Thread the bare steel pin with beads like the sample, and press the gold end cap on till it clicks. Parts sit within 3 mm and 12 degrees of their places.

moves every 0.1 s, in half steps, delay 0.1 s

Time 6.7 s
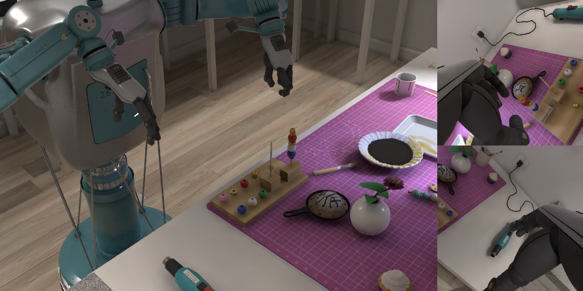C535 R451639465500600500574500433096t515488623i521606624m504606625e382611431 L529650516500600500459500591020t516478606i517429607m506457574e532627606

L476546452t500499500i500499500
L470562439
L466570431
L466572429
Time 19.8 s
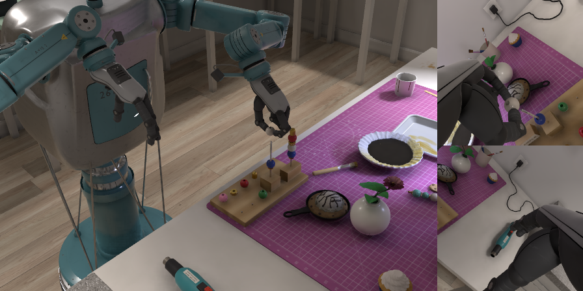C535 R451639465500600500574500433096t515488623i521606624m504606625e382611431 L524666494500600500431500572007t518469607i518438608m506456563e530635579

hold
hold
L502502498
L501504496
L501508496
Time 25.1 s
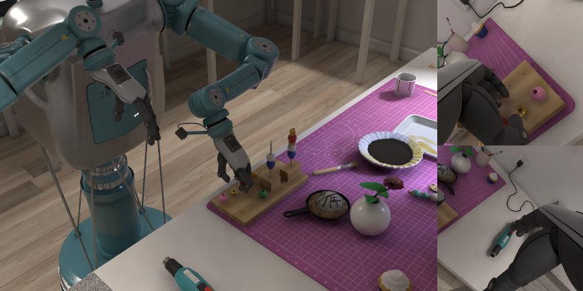C535 R451639465500600500574500433096t515488623i521606624m504606625e382611431 L501699486500600500431500572020t517477606i517429608m506456574e521652568

L498528502
L498530502i500505500
L500524500i500505500
L500514500t500498500i501505500
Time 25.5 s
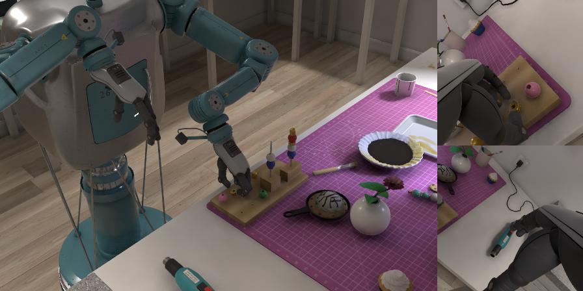C535 R451639465500600500574500433096t515488623i521606624m504606625e382611431 L501704487500600500431500572013t518473606i518434608m506456574e520655569

L500506500t500498500i501505500
Lt500497500i501505500
Lt500496500i499500500
Lt500496500
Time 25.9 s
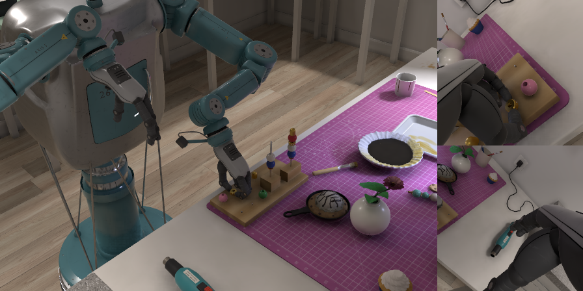C535 R451639465500600500574500433096t515488623i521606624m504606625e382611431 L501706486500600500431500572007t518470606i518439608m506456574e520656569

Lt500500499i500502499
L502498500t500499499i501505498m500500497
L502482500
L502462500m500500497
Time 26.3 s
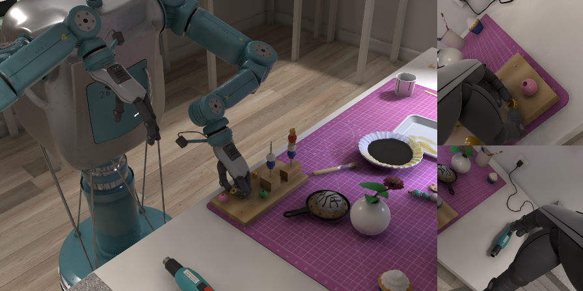C535 R451639465500600500574500433096t515488623i521606624m504606625e382611431 L501706487500600500431500572006t518469606i518439608m506456573e520656569

L509434502t500497499m500500497
L520414506m500500497e523454502
L531404510m500500497e526444507
L539402513m500500497e525444514
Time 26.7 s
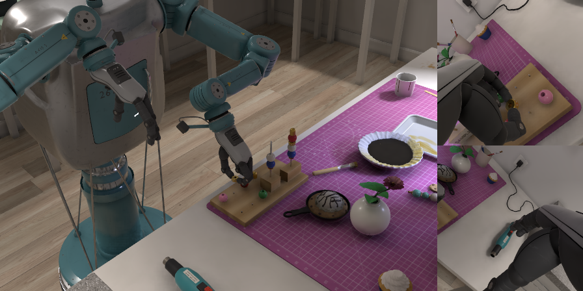C535 R451639465500600500574500433096t515488623i521606624m504606625e382611431 L503693487500600500431500572005t518468606i518440608m506456569e523650569

L546400516
L548404515m500500497
L554426518
L561452519
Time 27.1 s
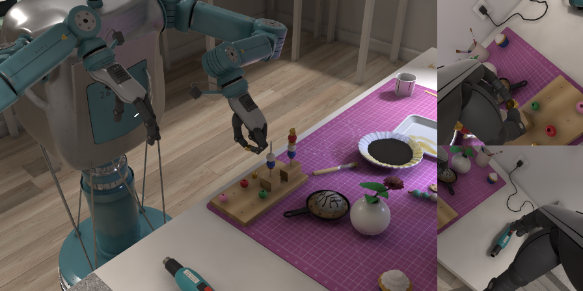C535 R451639465500600500574500433096t515488623i521606624m504606625e382611431 L514670491500600500431500572005t518468606i518439608m506456565e529637574

L552476516
L537492511
L522500506
L513502504
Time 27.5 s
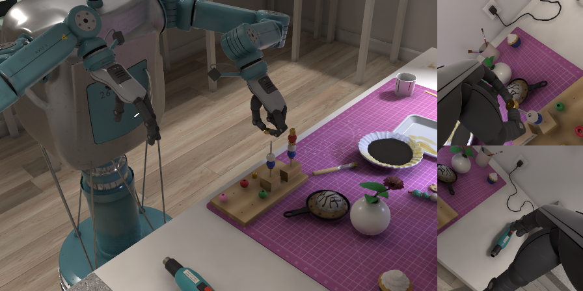C535 R451639465500600500574500433096t515488623i521606624m504606625e382611431 L523665494500600500431500572005t518468606i518439608m506456565e530635579

hold
hold
hold
L500502498
L500506498
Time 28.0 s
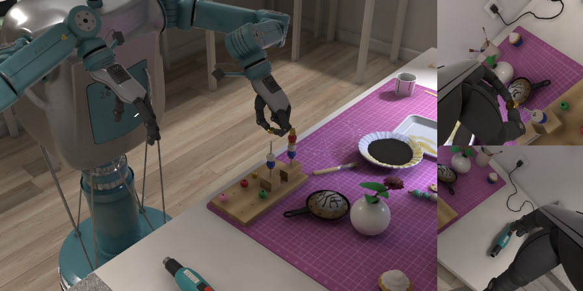C535 R451639465500600500574500433096t515488623i521606624m504606625e382611431 L524666494500600500431500572005t518468606i518439608m506456565e530635580

L499510496
L499512496
L500512498
L500512498
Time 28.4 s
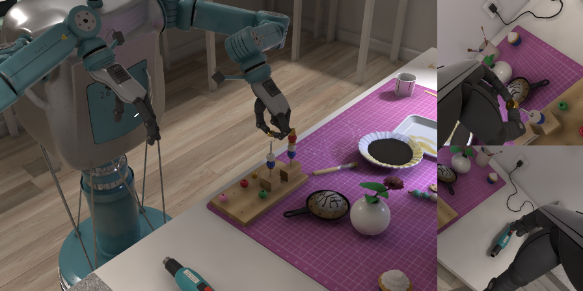C535 R451639465500600500574500433096t515488623i521606624m504606625e382611431 L524668493500600500431500572005t518468606i518439608m506456565e530636579

L500512500
L500512500
L500512500
L500510500
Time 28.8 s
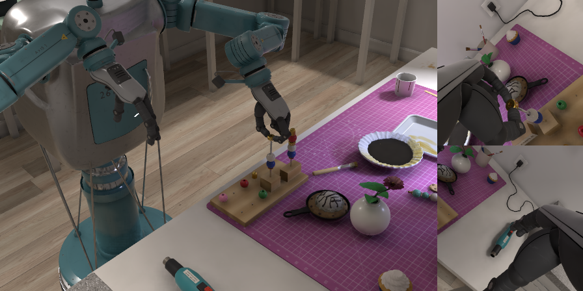C535 R451639465500600500574500433096t515488623i521606624m504606625e382611431 L524671493500600500431500572005t518468606i518439608m506456565e530638580

L500508500
L500508500e500496502
L500510500
L502508500
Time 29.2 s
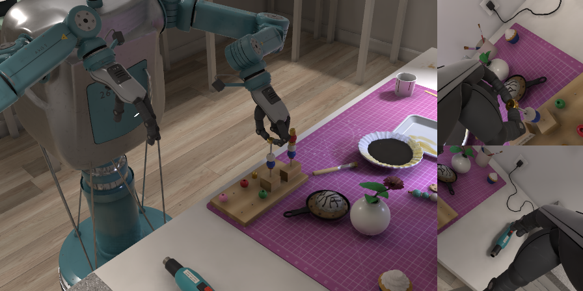C535 R451639465500600500574500433096t515488623i521606624m504606625e382611431 L524672493500600500431500572005t518468606i518439608m506456565e530638580

L500508500
hold
hold
L500516498
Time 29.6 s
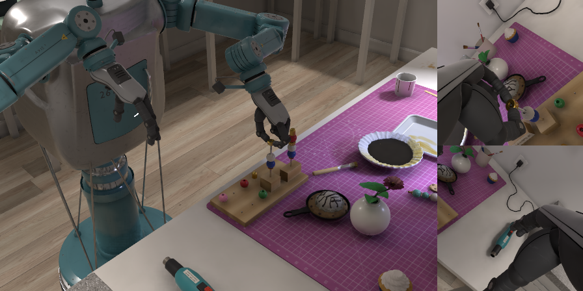C535 R451640465500600500574500433096t515488623i521606624m504606625e382611431 L524673493500600500431500572005t518468606i518439608m506456565e530638580

L500532498
L500536498
L500528500
L500516500
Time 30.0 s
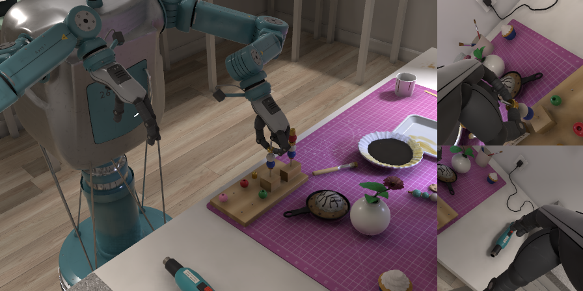C535 R451639465500600500574500433096t515488623i521606624m504606625e382611431 L524680493500600500431500572005t518468606i518439608m506456565e529641580

hold
L500502500
hold
Lt500499499i501503499
